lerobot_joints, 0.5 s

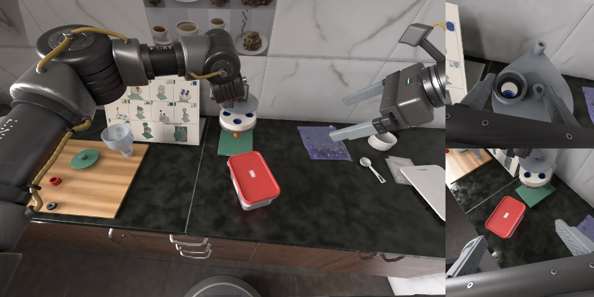R joints 111 67 -67 138 -74 19 -64, 427 -261 367, 41 49 -77, 83 -55 9, 110. L joints 101 -1 -97 80 -69 -37 -21, 691 -39 248, 76 -10 -64, -13 -99 -1, 77. Torso joints 767. Base. Camera 129 -2 610, 66 -1 -75, -1 -100 0
{"right_j1.pos": 111.4, "right_j2.pos": 67.0, "right_j3.pos": -67.2, "right_j4.pos": 138.0, "right_j5.pos": -74.1, "right_j6.pos": 19.3, "right_j7.pos": -64.1, "right_grip.pos": 100, "left_j1.pos": 100.6, "left_j2.pos": -0.9, "left_j3.pos": -96.9, "left_j4.pos": 80.0, "left_j5.pos": -69.1, "left_j6.pos": -36.5, "left_j7.pos": -20.6, "left_grip.pos": 70, "t1.pos": 766.8, "forward.pos": 0.0, "left.pos": 0.0, "turn_left.pos": 0.0}

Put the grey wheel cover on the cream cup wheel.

{"right_j1.pos": 111.4, "right_j2.pos": 67.0, "right_j3.pos": -67.1, "right_j4.pos": 138.0, "right_j5.pos": -74.1, "right_j6.pos": 19.2, "right_j7.pos": -64.1, "right_grip.pos": 100, "left_j1.pos": 100.2, "left_j2.pos": -1.2, "left_j3.pos": -97.2, "left_j4.pos": 79.8, "left_j5.pos": -68.6, "left_j6.pos": -37.0, "left_j7.pos": -20.7, "left_grip.pos": 61, "t1.pos": 766.9, "forward.pos": 0.0, "left.pos": 0.0, "turn_left.pos": 0.0}
